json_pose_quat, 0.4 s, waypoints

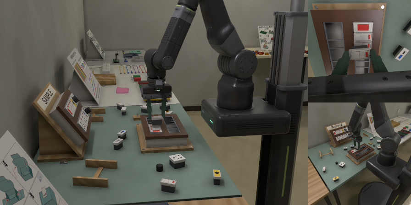R 391 40 114, 0 1 -100, 100 8 0, 44. Base. Camera 552 1292 544, -11 -95 -29, -99 12 -1
{"arm": {"position": [0.391, 0.040, 0.114], "rotation": [0.003, -0.677, -0.736, -0.001], "gripper": 0.044}, "base": [0.000, 0.000, 0.000]}

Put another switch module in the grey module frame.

{"arm": {"position": [0.400, 0.002, 0.107], "rotation": [0.001, -0.707, -0.707, 0.003], "gripper": 0.034}}
